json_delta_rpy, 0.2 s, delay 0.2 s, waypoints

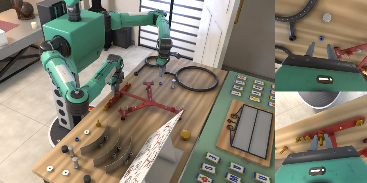R 377 -87 69, 1 -2 -100, 14 99 -2, 24. L 549 210 89, 0 0 -100, 1 -100 0, 42. Base. Camera 1037 -1076 1006, -36 70 -62, 88 48 3

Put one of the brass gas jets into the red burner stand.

{"right": {"position": {"x": 0.0, "y": -0.7, "z": -3.7}, "rotation": {"roll": 0.0, "pitch": 0.1, "yaw": -0.2}, "grip": 0.00}, "left": {"position": {"x": 0.3, "y": -0.6, "z": 0.7}, "rotation": {"roll": 0.2, "pitch": 0.1, "yaw": -0.4}}, "base": {"forward": 0.4, "left": -0.1, "turn_left": 0.0}}
